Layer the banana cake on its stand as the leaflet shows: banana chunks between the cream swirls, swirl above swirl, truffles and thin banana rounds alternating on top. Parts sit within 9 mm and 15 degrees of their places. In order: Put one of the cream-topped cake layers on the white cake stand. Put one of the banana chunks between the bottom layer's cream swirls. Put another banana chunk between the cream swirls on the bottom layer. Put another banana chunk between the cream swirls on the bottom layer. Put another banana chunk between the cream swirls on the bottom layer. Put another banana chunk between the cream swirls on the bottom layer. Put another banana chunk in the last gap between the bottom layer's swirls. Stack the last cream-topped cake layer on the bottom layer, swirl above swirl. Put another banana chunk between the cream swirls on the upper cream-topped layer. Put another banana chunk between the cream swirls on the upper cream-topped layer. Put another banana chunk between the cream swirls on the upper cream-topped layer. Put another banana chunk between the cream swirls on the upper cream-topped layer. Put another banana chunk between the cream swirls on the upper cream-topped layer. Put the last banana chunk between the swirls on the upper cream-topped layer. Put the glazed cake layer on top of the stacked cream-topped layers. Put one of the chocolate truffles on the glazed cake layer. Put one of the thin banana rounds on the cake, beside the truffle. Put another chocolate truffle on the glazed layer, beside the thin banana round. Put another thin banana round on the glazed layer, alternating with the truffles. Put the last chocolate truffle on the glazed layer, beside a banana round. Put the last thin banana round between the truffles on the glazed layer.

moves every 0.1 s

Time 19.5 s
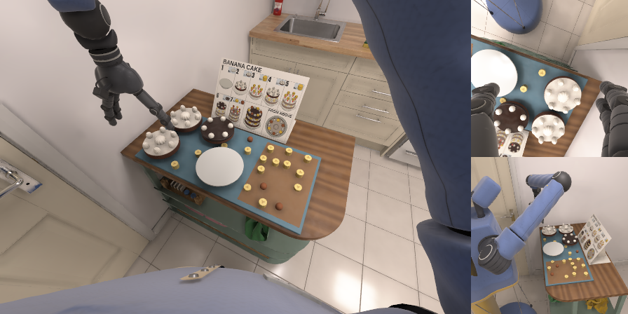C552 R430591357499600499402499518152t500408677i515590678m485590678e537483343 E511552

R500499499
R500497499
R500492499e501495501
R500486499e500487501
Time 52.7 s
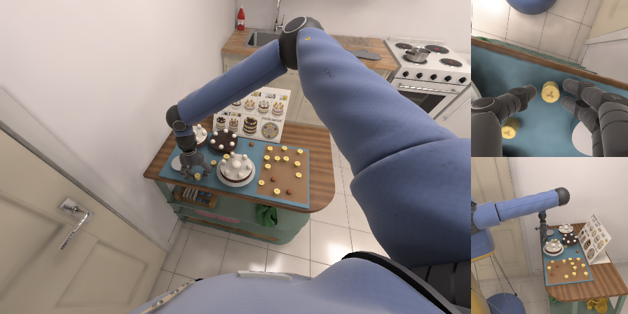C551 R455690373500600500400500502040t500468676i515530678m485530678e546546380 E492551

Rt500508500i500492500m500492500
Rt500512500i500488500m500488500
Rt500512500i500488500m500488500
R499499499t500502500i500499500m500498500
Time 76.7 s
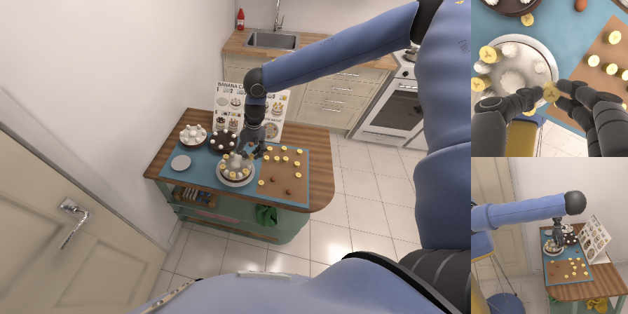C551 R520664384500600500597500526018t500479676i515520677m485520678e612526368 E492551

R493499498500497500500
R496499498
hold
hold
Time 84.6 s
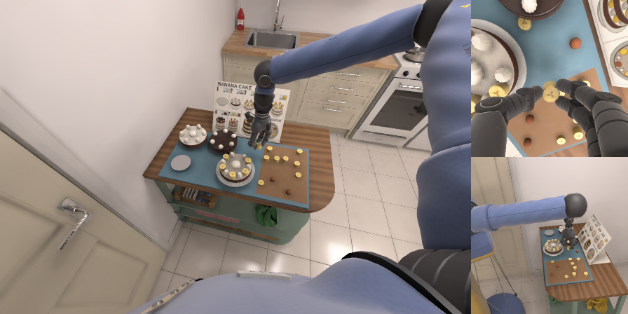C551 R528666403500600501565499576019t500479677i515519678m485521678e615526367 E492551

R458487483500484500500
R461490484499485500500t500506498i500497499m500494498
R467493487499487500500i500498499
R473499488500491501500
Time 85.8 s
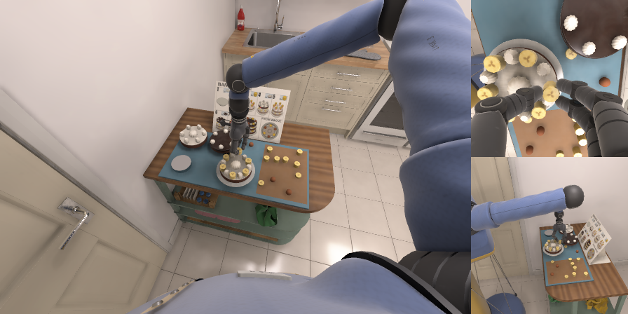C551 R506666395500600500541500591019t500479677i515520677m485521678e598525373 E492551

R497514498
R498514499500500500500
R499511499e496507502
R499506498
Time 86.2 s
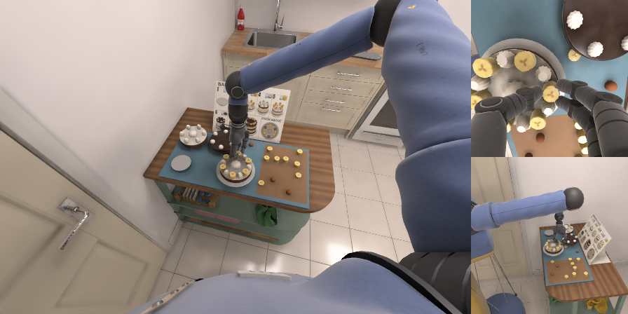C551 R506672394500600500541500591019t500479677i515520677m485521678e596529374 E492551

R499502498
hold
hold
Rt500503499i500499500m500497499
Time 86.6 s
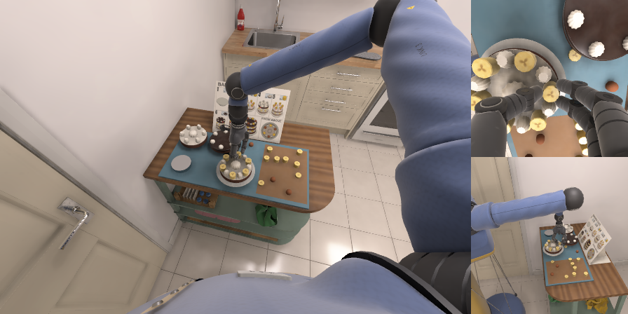C551 R506672394500600500541500591019t500479677i515520677m485521678e595529374 E492551

Rt500501500i500499500m500499500
Rt500498500i500502500m500501500
Rt500497500i500503500m500503500
hold
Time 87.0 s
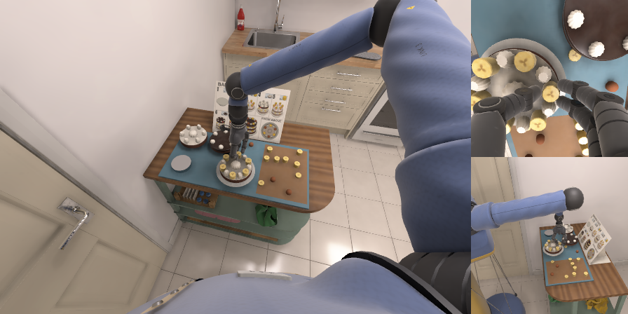C551 R506672394500600500541500591024t500476677i515522677m485523679e596529374 E492551

hold
R499497499i500499500
R499494499i500500501
R499490499
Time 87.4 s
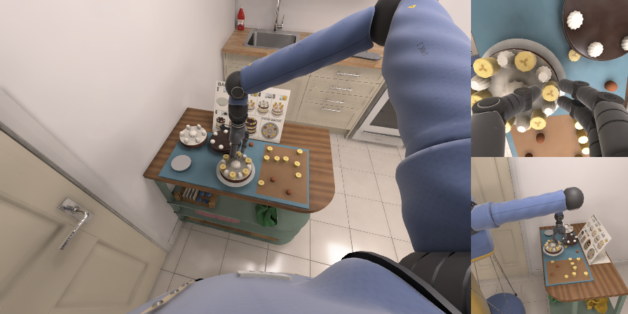C551 R505671394500600500541500591025t500475677i515522678m485524679e596529374 E492551

R499486499i500501501
R500486499i500501500
R500490499
R499494499
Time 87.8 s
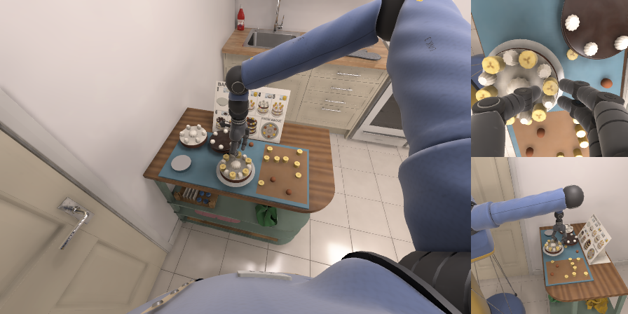C551 R506666394500600500541500591026t500475677i515523678m485524679e597526373 E492551

hold
hold
hold
hold
R497497500t500496500i500504500m500503500
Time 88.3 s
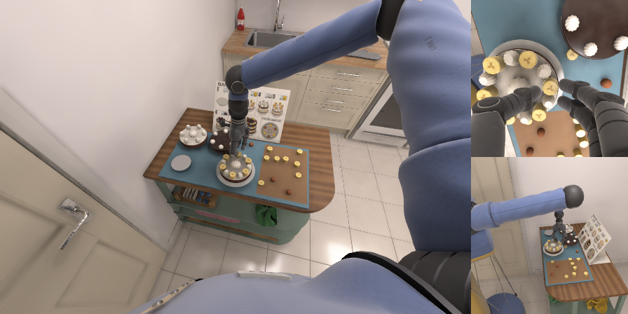C551 R506666394500600500541500591026t500475677i515524678m485524679e597525373 E492551

R495496502499501499500t500488500i500512500m500512500
R491494505t500480500i500520500m500519500
R487494507500501500500t500475500i500525500m500525500
R483495510500503500500t500474500i500527500m500527500
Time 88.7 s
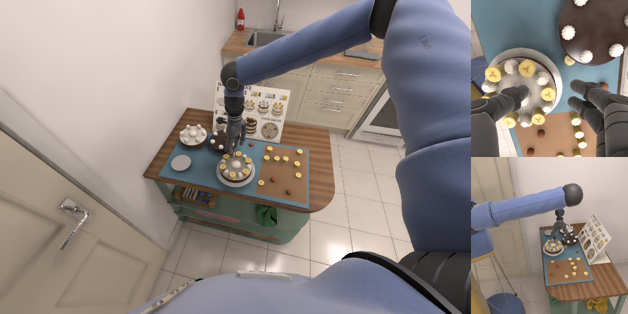C551 R501664398500600499543501590072t500452677i515546679m485546679e593525374 E492551

R480496512500504500500t500474499i500527499m500527499
R479496512501505500500t500473499i500526499m500526499
R479497513501506500500t500473500i500525500m500522500
R479498513501506500500t500473498i500522499m500527497
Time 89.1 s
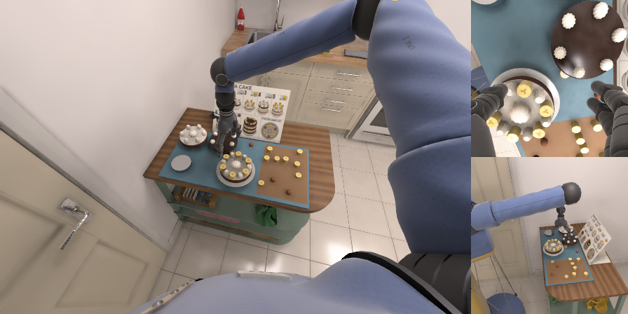C551 R493663404500600499550500586140t500417677i515580679m485578679e585526376 E492551

R479499513500505500500t500477494i500523494m500527493
R479499513500505500500t500485494i500518493
R479499513501506500500
R479499513501506500500t500498498
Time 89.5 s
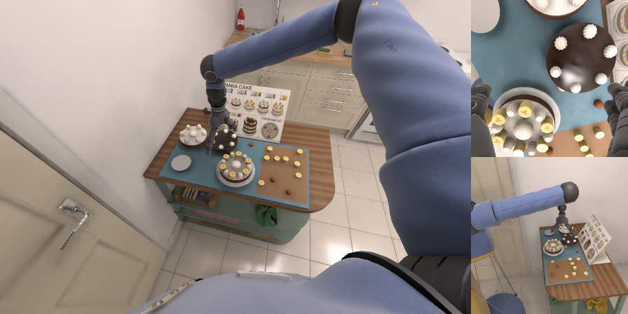C551 R485663409500600499557501582152t500399671i515599672m485600672e576528378 E492551

R479500512501505500500t500498499
R479500513501505500500t500499499
R478499513501505500500
R479500513501506500500
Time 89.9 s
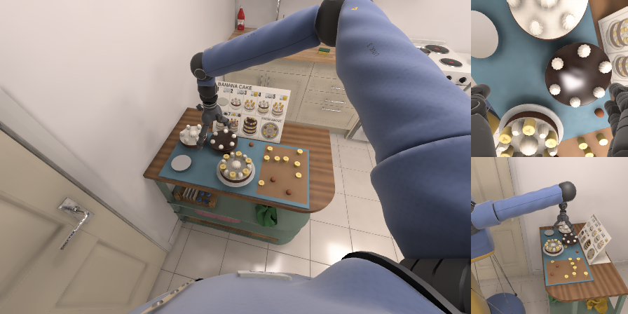C551 R474664416500600499564500577152t500397670i515601672m485601672e566531379 E492551

R479501513500506500500
R479501513500505500500
R479500513501505500500
R479500513501506500500
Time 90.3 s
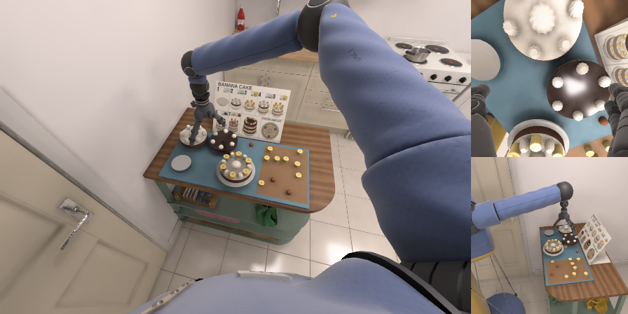C551 R467665422500600499570501572152t500397670i515601672m485601672e556534379 E492551

R479501512501506500500
R479502512501505500500
R480502513501505500500
R479502513501505500500
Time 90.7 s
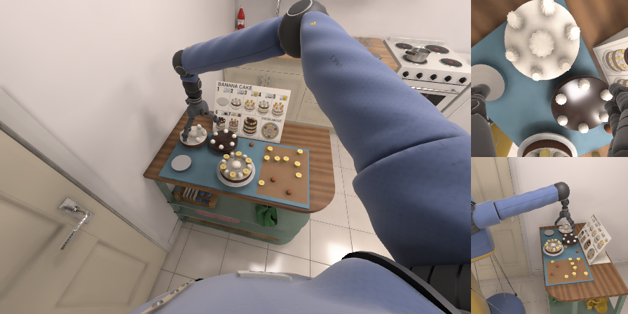C551 R457666429500600499576501565152t500397670i515601672m485601672e545538379 E492551

R479502513501506500500
R480503513501506500500
R480503512501505500500
R481503511501505500500
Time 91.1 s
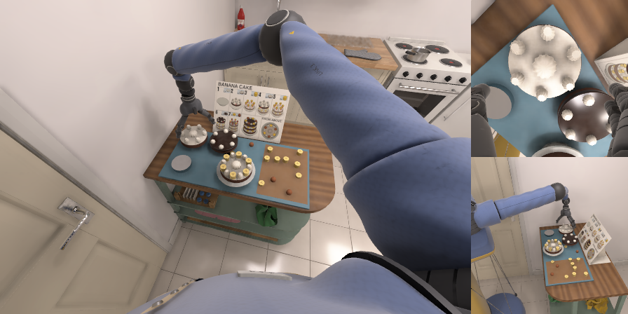C551 R448668435500600499582501558152t500397670i515601672m485601672e533542377 E492551

R482504510501504500500
R486505508501503500500
R490505505
R494503503
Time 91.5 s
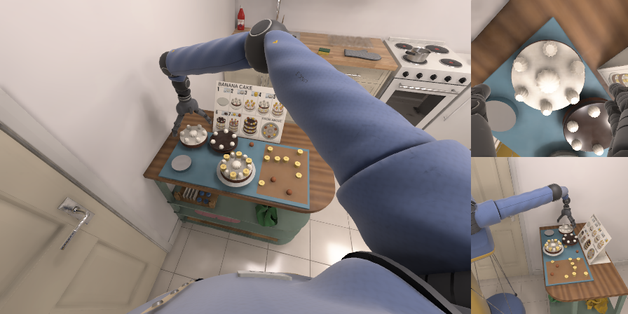C551 R444670438500600499584500555152t500397670i515601672m485601672e524546375 E492551

R496501501
R497500500
hold
hold
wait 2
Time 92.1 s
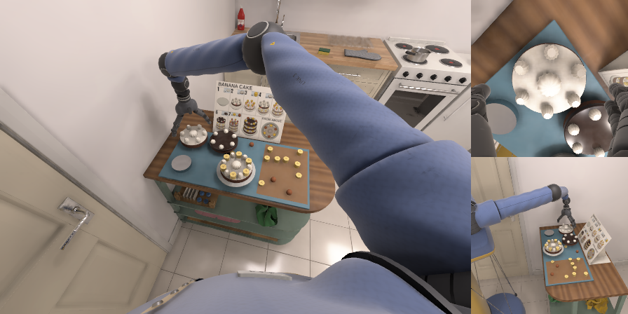C551 R442671439500600499584500555152t500397670i515601672m485601672e522547375 E492551

R500499498
R501499498
hold
hold
hold
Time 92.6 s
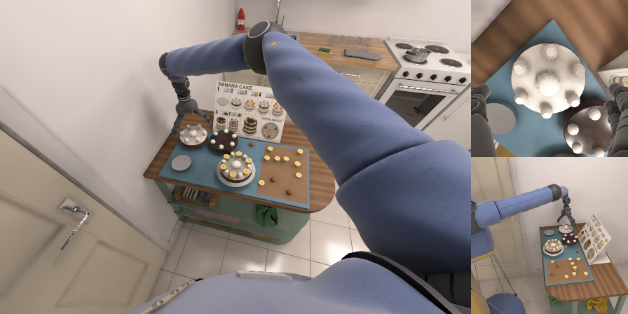C551 R443671439500600499584500555152t500397670i515601672m485601672e523547375 E492551

R499505498
R499512499
R499520499
R500525499501500500500
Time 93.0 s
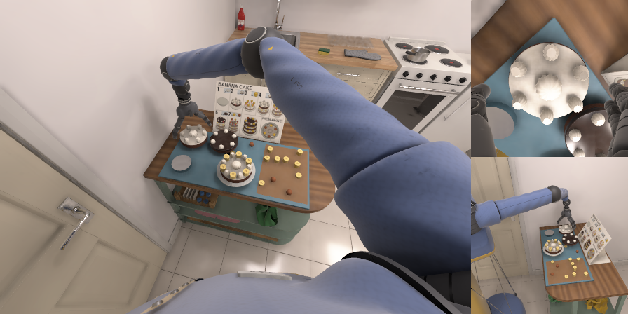C551 R442677439500600499584500555152t500397670i515601672m485601672e521551375 E492551

R500523499
R500517499
R499511498
R499506498
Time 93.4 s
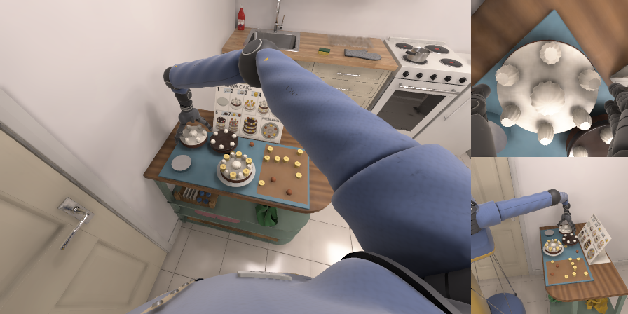C551 R443685439500600500584500555152t500397670i515601672m485601672e520556374 E492551

R500502498
R500500498
hold
hold
Rt500504503i500496503m500494504
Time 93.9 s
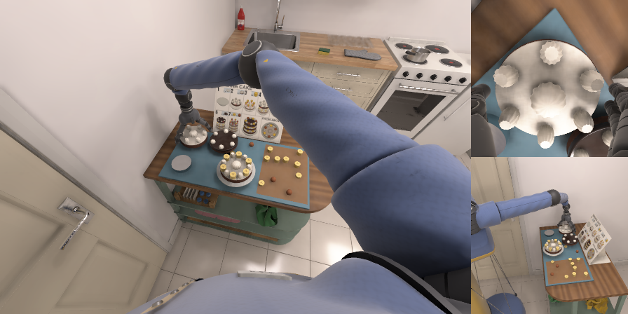C551 R443686439500600500584500555152t500397670i515601672m485601672e520557374 E492551

hold
Rt500504503i500495503m500493504
Rt500505503i500494504m500492504
Rt500505503i500494503m500493503
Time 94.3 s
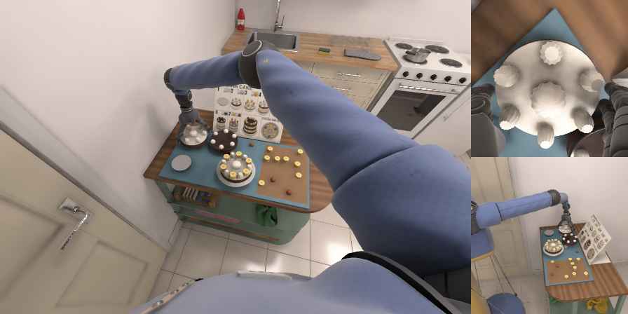C551 R443686439500600500584500555152t500403674i515595676m485592677e520557374 E492551

Rt500505503i500494503m500494502
Rt500504502i500493502m500495501
Rt500499499i500495501m500495500
Ri500494500m500501499
Ri500495500m500502500
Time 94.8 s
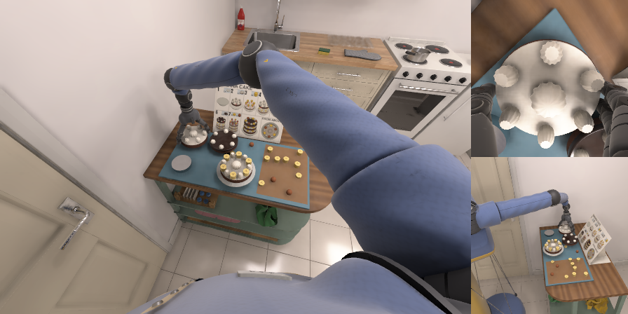C551 R443686439500600500584500555152t500405675i515587678m485587678e520557374 E492551

Rt500502501i500501500m500499500
Rt500509505i500497502m500493502
Rt500515506i500492503m500489503
Rt500518506i500488503m500488503
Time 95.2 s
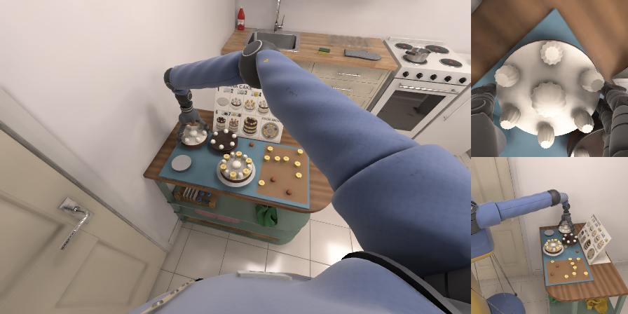C551 R443686439500600500584500555152t500407676i515586679m485586678e520557374 E492551

R500496499i500488503m500488503
R500491499500500500500i500488503m500487503
R501481497
R505471493500501500500t500511504i500489503m500488503
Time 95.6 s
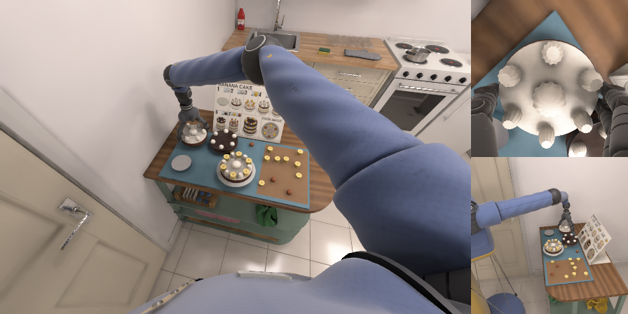C551 R443681438500600500584500555148t500412678i515583679m485583679e522554374 E492551

R513464486500503500500
R523465476500504500500t500512503i500489502m500488502
R530468470500504500500
R533473466499505500500
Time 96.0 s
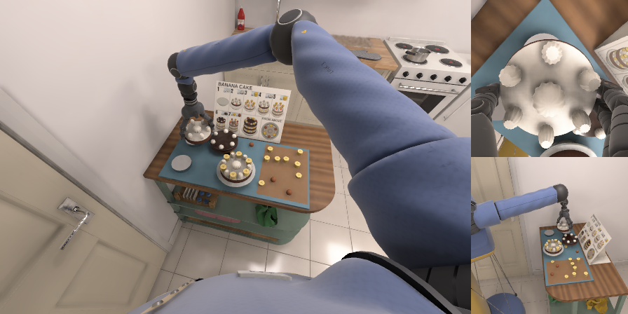C551 R454667428499600501587500550143t500414678i515579680m485579679e540542378 E492551

R534478464498505500500
R535482464498505500500t500512503i500490502m500489502
R536485463499505499500
R536486462499505499500t500511502i500489501m500489501
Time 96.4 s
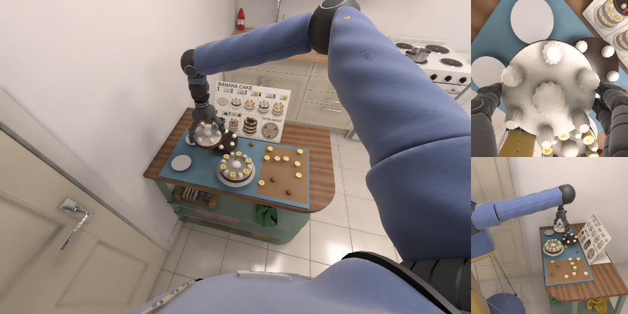C551 R469660413500600501590500543138t500417679i515578680m485578680e563536379 E492551

R536488461498505500500m500488502e542493497
R537491461498505500500e543493495
R537493461499505499500t500512502i500490501m500488501e542496494
R537495462499505499500e541500493
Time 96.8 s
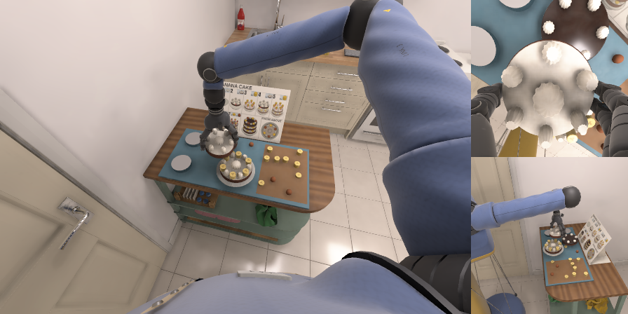C551 R484657398499600501593500536135t500418678i515575680m485575680e582532377 E492551

R535497463498505500500t500512502i500490501
R533501465498505499500
R528505470499504499500
R521508477t500512501i500489501m500488501
